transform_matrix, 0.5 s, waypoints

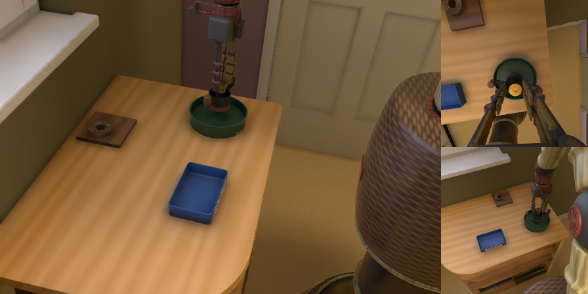R 570 -174 852, 0 0 -100, -11 -99 0, 41. Base. Camera 349 854 1479, 15 -76 -63, -97 -25 7
matrix: 0.994 -0.106 0.000 0.570 -0.106 -0.994 0.001 -0.174 0.000 -0.001 -1.000 0.852; gripper: 0.041
base: 0.000 0.000 0.000

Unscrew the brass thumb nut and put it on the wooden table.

matrix: 0.996 -0.093 -0.008 0.569 -0.093 -0.996 -0.005 -0.176 -0.007 0.006 -1.000 0.847; gripper: 0.023
